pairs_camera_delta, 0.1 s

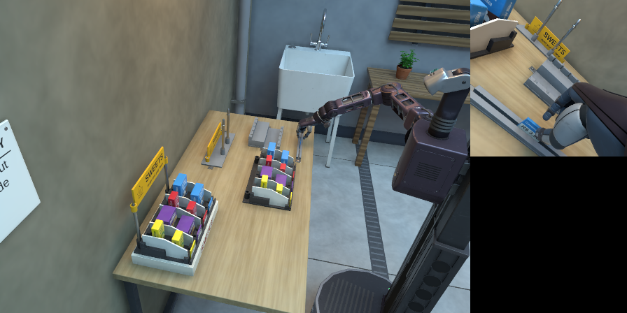R 332 -99 1707, -14 79 60, -97 -24 9, 6, tips 13 26 104, 13 53 106, 6 37 63, -8 34 55, -18 33 50. Base. Camera 965, 4 -81 -58

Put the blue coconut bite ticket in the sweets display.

position x=+0 y=+1 z=-1 grip=+1 thumb thumb_x=+0 thumb_y=+0 thumb_z=+0 index index_x=+0 index_y=+0 index_z=-1 middle middle_x=+0 middle_y=+0 middle_z=-1 ring ring_x=+0 ring_y=+0 ring_z=+0 little little_x=+0 little_y=+0 little_z=+0 | base forward=+0 left=+0 turn_left=+0.0
